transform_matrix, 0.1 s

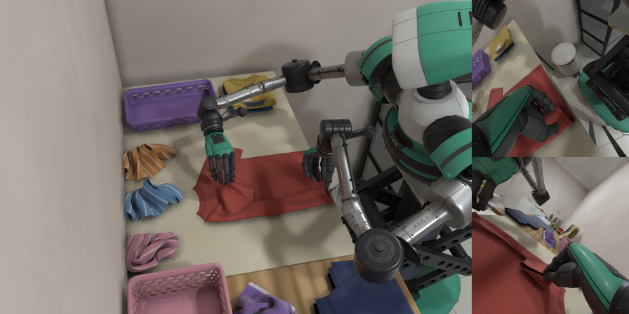R 575 -93 820, -6 49 -87, -8 87 49, 0, tips 13 41 126, 21 47 124, 3 52 126, -13 47 122, -27 49 109. L 314 -28 828, 0 34 -94, 0 94 34, 25, tips 15 -27 124, 21 -67 125, 4 -67 125, -13 -67 121, -28 -69 109. Base. Camera 733 790 1772, -14 -71 -69, -98 19 0
right matrix: -0.995 -0.080 -0.060 0.575 -0.099 0.867 0.488 -0.093 0.013 0.491 -0.871 0.820; gripper: 0.000; thumb: 0.013 0.041 0.126; index: 0.021 0.047 0.124; middle: 0.003 0.052 0.126; ring: -0.013 0.047 0.122; little: -0.027 0.049 0.109
left matrix: -1.000 0.003 0.004 0.314 0.004 0.940 0.340 -0.028 -0.003 0.340 -0.940 0.828; gripper: 0.025; thumb: 0.015 -0.027 0.124; index: 0.021 -0.067 0.125; middle: 0.004 -0.067 0.125; ring: -0.013 -0.067 0.121; little: -0.028 -0.069 0.109
base: 0.000 0.000 0.000

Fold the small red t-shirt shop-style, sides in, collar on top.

right matrix: -0.995 -0.077 -0.064 0.575 -0.100 0.844 0.527 -0.104 0.014 0.530 -0.848 0.807; thumb: 0.016 0.058 0.120; index: 0.020 0.041 0.122; middle: 0.004 0.046 0.123; ring: -0.013 0.048 0.122; little: -0.027 0.050 0.109
left matrix: -1.000 0.003 0.004 0.314 0.004 0.940 0.341 -0.028 -0.002 0.341 -0.940 0.828; gripper: 0.024; index: 0.021 -0.066 0.125; middle: 0.004 -0.066 0.125
